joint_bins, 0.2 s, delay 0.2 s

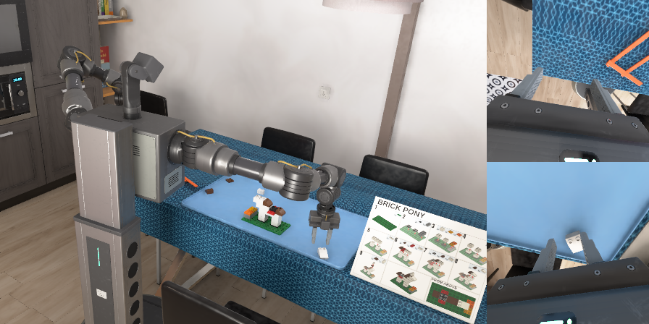R joints 95 98 -106 88 -79 0 -121, 264 -708 55, 0 1 -100, 35 -94 0, 44. L joints -47 137 40 121 -60 16 149, 449 350 188, 0 0 -100, -17 -99 0, 85. Torso joints 670. Base. Camera -1214 -964 1025, 84 34 -41, 40 -91 7

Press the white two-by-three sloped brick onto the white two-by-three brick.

126 128 128 128 129 128 125 101 128 128 128 128 128 128 128 197 128 128 128 128
